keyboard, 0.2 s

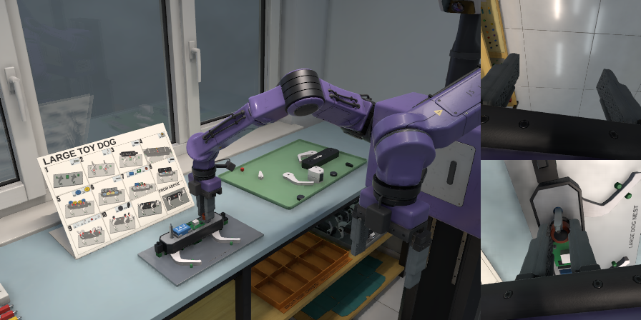R -106 662 1101, 0 100 0, 70 0 -72, 22. L 233 444 580, 0 100 0, 60 0 -80, 94. Base. Camera 1461, 0 41 91, 100 1 0

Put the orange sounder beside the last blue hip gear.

R> f5 x22
